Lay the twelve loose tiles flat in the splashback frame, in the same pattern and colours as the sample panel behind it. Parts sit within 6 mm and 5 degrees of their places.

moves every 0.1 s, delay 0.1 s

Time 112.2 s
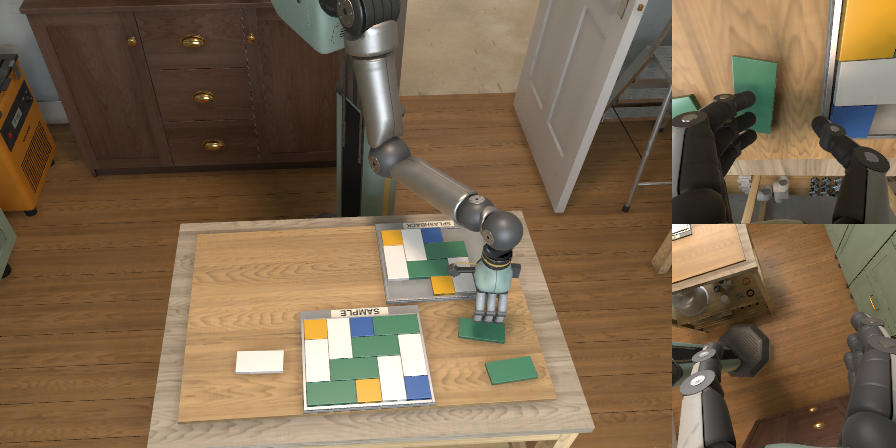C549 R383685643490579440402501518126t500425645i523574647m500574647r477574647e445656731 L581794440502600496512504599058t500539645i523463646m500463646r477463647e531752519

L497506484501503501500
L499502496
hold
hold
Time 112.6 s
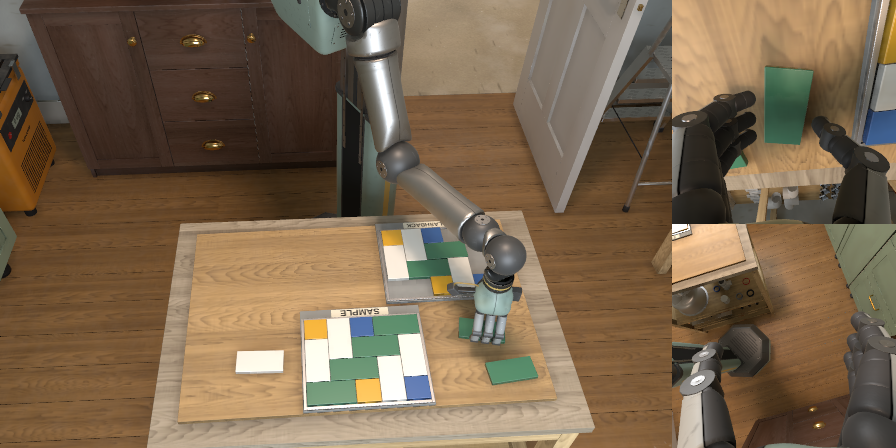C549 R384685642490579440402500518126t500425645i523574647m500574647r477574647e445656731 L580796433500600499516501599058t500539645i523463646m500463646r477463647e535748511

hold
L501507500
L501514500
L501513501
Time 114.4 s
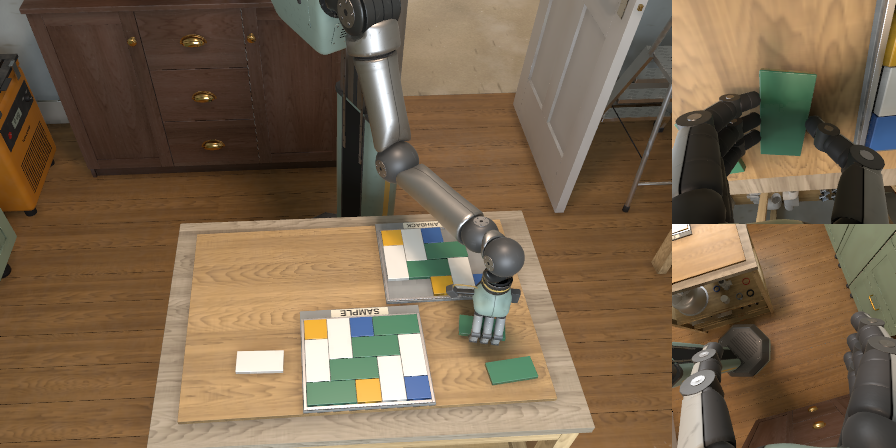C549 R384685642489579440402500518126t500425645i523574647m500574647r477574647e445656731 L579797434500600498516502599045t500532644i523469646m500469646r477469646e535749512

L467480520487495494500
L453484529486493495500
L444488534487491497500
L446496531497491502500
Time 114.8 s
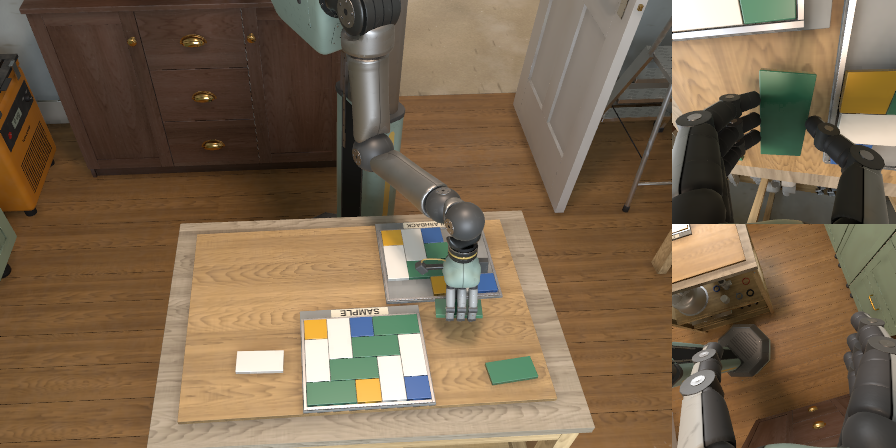C549 R384685643489579440402500518126t500425645i523574647m500574647r477574647e445656731 L563790443508598480508519598045t500532644i523469646m500469646r477469646e522756529

L453504526507493506500
L466511518513494507500
L477513511514496506500
L487511505511498504500
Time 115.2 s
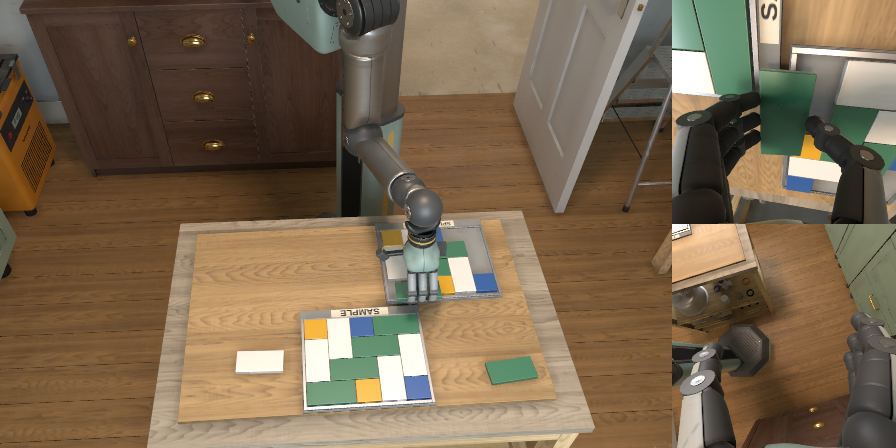C549 R383685643490579440402501518126t500425645i523574647m500574647r477574647e445656731 L544792454503599490496510599045t500532644i523469646m500469646r477469646e517758543

L494507502506499503500
hold
hold
hold
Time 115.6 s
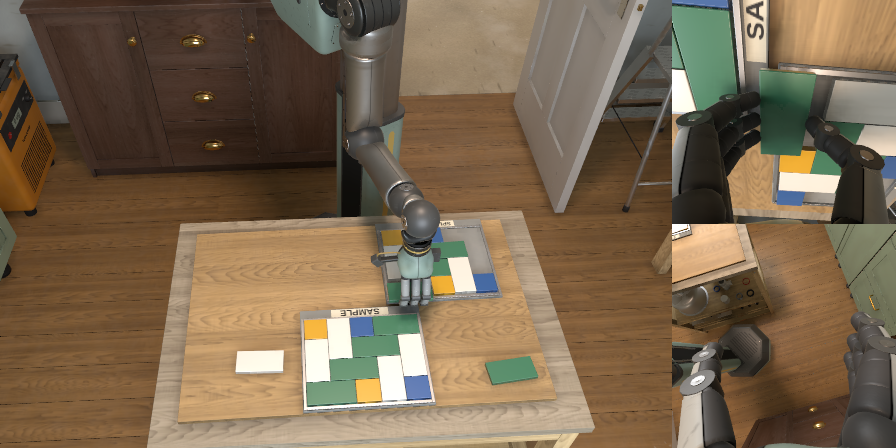C549 R383685643490579440402501518126t500425645i523574647m500574647r477574647e445656731 L541795455500600498495502600045t500532644i523469646m500469646r477469646e517757540

hold
L501500500
hold
L501502501
L503505502
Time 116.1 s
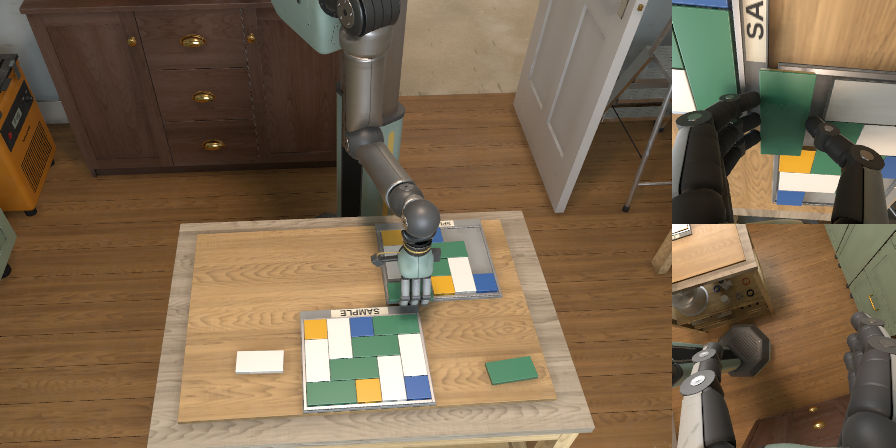C549 R383685643490579440402500518126t500425645i523574647m500574647r477574647e445656731 L541795455500600498495502600045t500532644i523469646m500469646r477469646e517757540

L503507502
L502506501
L502504500
L503502499
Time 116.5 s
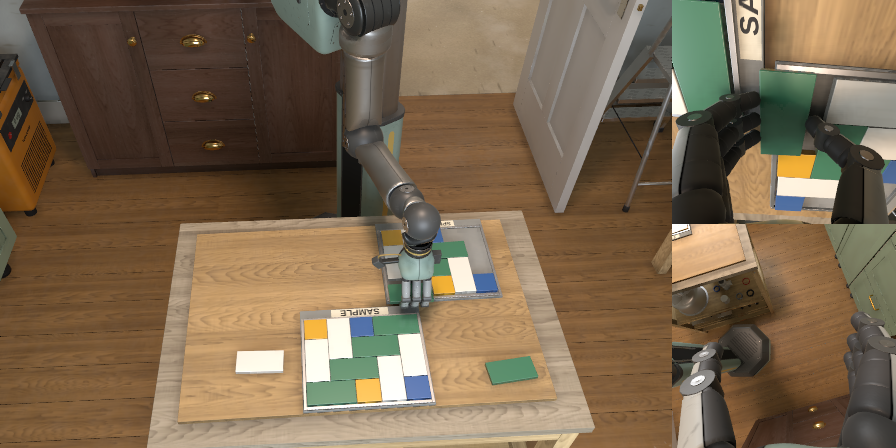C549 R383685643490579440402501518126t500425645i523574647m500574647r477574647e445656731 L542797456500600498495502600045t500532644i523469646m500469646r477469646e517757541

L504501500
L502500500
L501500500t500494499i500503500m500503500r500503500
Lt500501500i500501500m500501500r500501500
Li500499500m500499500r500499500
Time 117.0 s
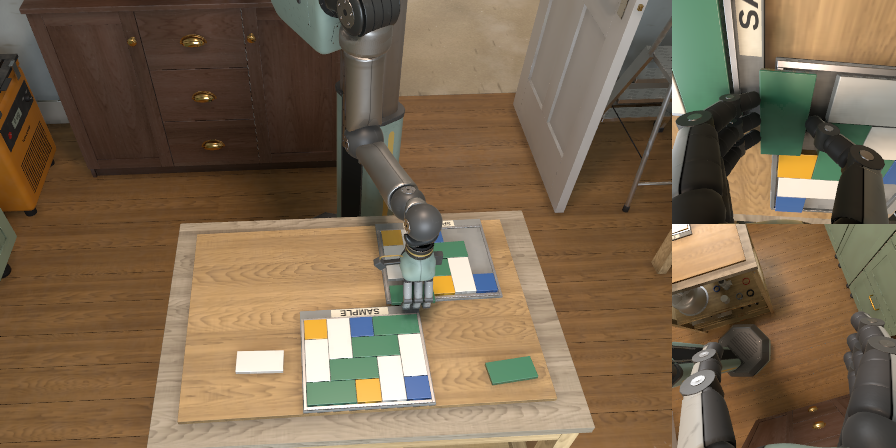C549 R383685643490579440402500518126t500425645i523574647m500574647r477574647e445656731 L543798456500600498495502600045t500532644i523468646m500468646r477468646e517757541

hold
Lt500501500i500498500m500498500r500498500
Lt500503500i500497500m500497500r500497500
Lt500505500i500496500m500496500r500496500
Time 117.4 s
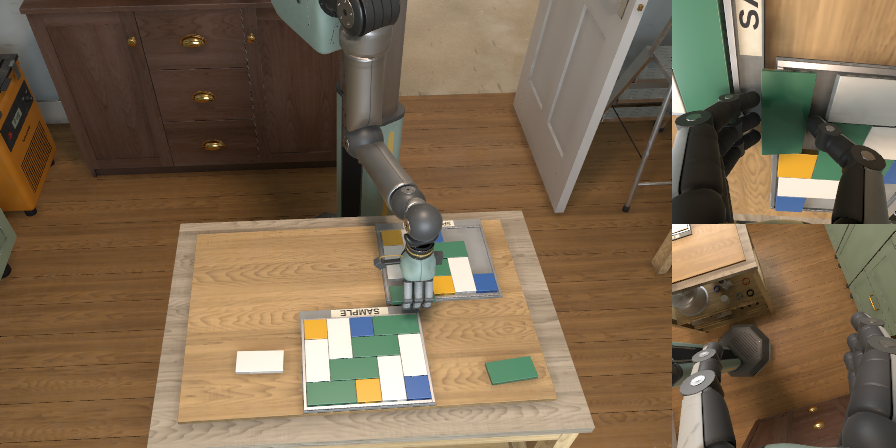C549 R383685643490579440402501518126t500425645i523574647m500574647r477574647e445656731 L543798456500600498495502600048t500533644i523467646m500467646r477467646e517757541

hold
hold
hold
L500499500503500500500
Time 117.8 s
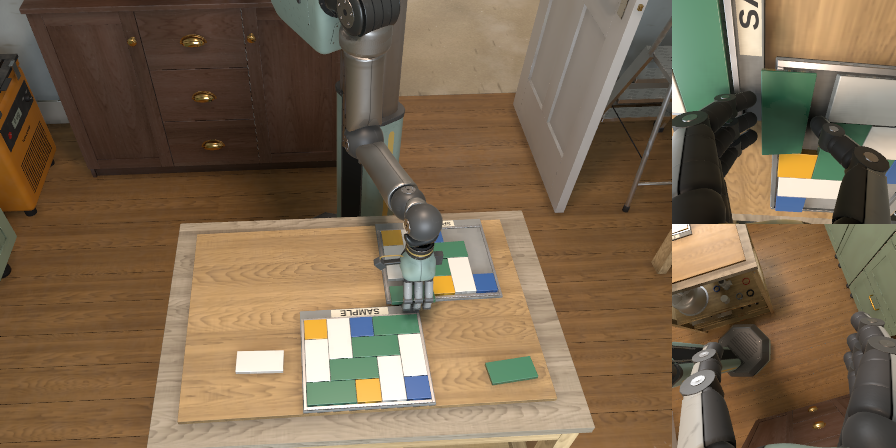C549 R383685643490579440402501518126t500425645i523574647m500574647r477574647e445656731 L543798456500600498495502600055t500537644i523464646m500464646r477464646e517757541

L501497499507500500500
L501497499509500500500
L501498501507500501500
L501499504504500501500
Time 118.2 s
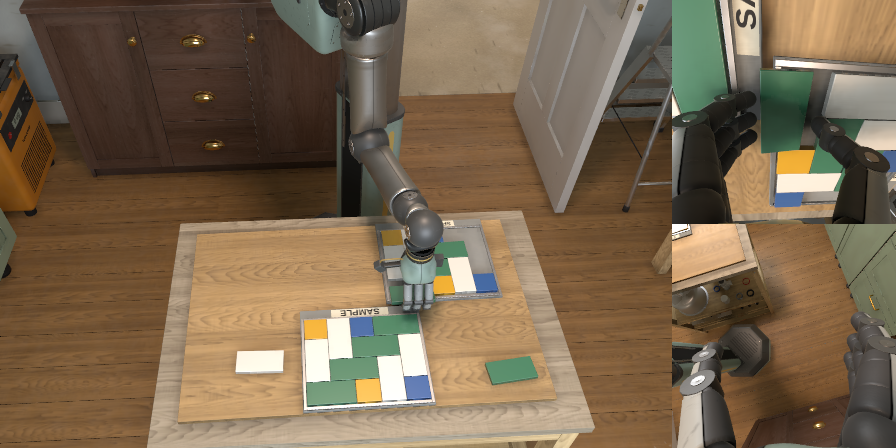C549 R383685643490579440402501518126t500425645i523574647m500574647r477574647e445656731 L543797456500600508495492600056t500538644i523464646m500464646r477464646e520757537

L500499508
L499499511501500500500
L499500513
L500500512
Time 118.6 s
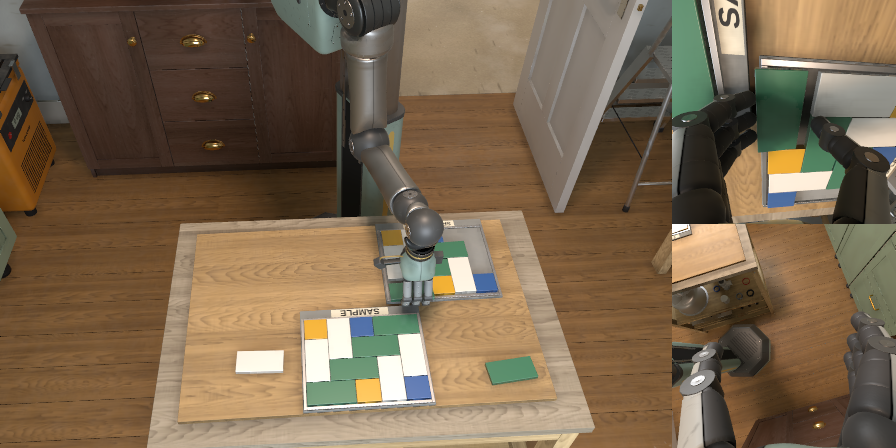C549 R383685643490579440402500518126t500425645i523574647m500574647r477574647e445656731 L542797460499599511495489599056t500538644i523463646m500463646r477463646e520757538

L501500509
L501500504
L501500501
hold
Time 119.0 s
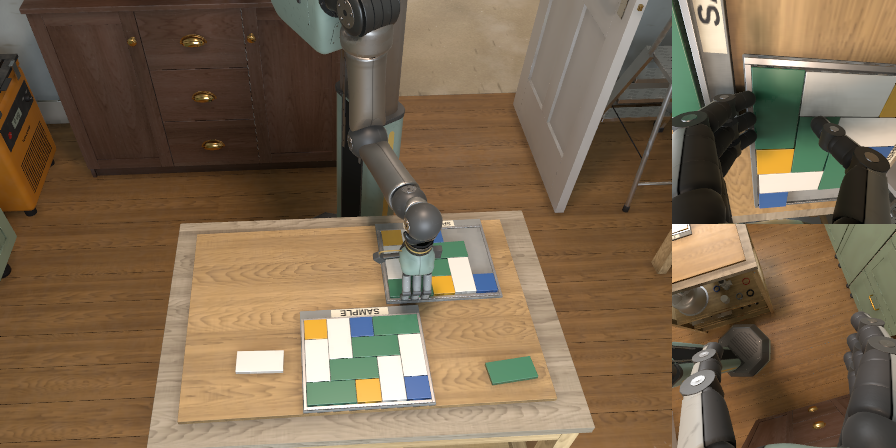C549 R383685643490579440402501518126t500425645i523574647m500574647r477574647e445656731 L542797463499599511495489599056t500538644i523463646m500463646r477463646e520757541

hold
L501498500497500500500
L500495499495500500500t500502500i500499500m500499500r500499500
L498489499493500499500
L496483496491500498500
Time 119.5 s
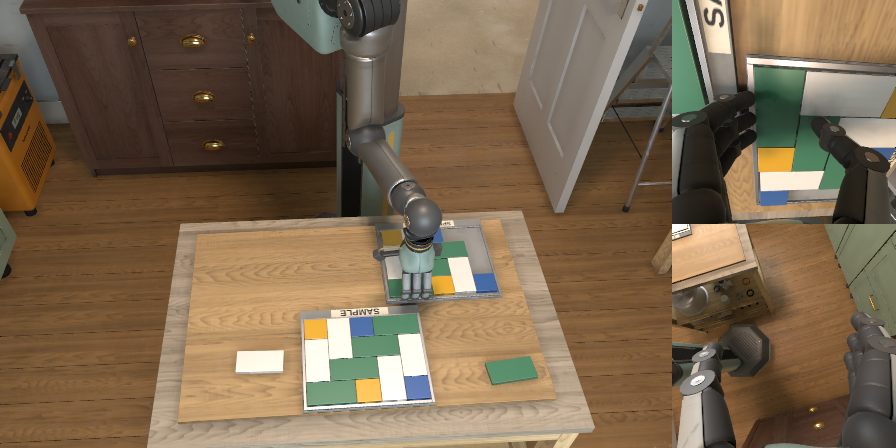C549 R383685643490579440402500518126t500425645i523574647m500574647r477574647e445656731 L542795462500600506495494600057t500538644i523463646m500463646r477463646e518758543

L486481488487500498500
L475482479482500497500
L463488470481501498500
L455495464482501501500
